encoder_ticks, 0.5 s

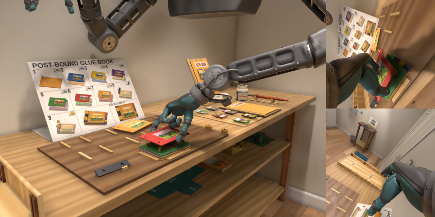R joints 33 23 -14 126 23 -114 26, 506 -214 432, 0 0 -100, 100 0 0, 96, tips 15 -12 123, 21 106 124, 4 106 125, -13 107 122. L joints 9 53 -68 117 13 -27 -33, 319 95 59, 57 -1 -82, 11 99 7, 53, tips 18 -11 124, 21 -42 64, 4 -117 125, -10 -41 66. Torso joints 593. Base. Camera 883 596 333, -71 -67 -24, -69 73 0
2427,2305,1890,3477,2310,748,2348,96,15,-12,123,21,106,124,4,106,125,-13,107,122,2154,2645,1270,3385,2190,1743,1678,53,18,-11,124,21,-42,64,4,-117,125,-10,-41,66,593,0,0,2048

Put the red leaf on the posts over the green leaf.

2428,2305,1889,3477,2310,748,2348,96,15,-12,123,21,106,124,4,106,125,-13,107,122,2165,2648,1258,3371,2196,1750,1664,39,18,-17,124,21,-41,64,4,-111,127,-10,-40,67,593,0,0,2048
